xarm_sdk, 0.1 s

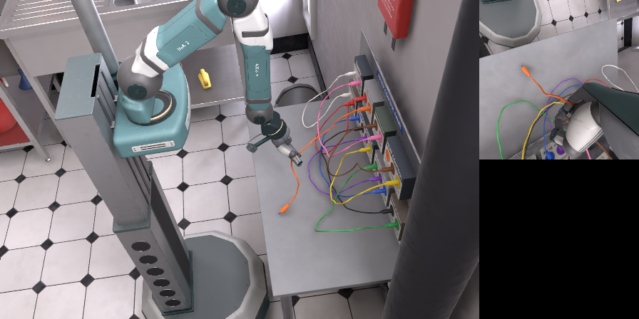R 449 -76 222, 55 -59 -59, 2 71 -70, 0, tips 17 42 107, 19 52 108, 6 45 62. Camera 326 -975 1359, -4 64 -76, 99 -9 -13
arm.set_servo_cartesian([449.3, -76.2, 222.0, -130.2, 23.6, -156.2])
arm.set_gripper_position(0)
arm.move_thumb(17.0, 41.7, 106.9)
arm.move_index(19.1, 51.7, 108.1)
arm.move_middle(6.4, 44.9, 62.4)

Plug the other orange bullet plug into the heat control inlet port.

arm.set_servo_cartesian([449.3, -45.8, 200.7, -132.7, 25.2, -158.0])
arm.set_gripper_position(3)
arm.move_thumb(18.0, 47.3, 104.1)
arm.move_index(20.0, 45.7, 105.0)
arm.move_middle(6.3, 45.1, 62.5)
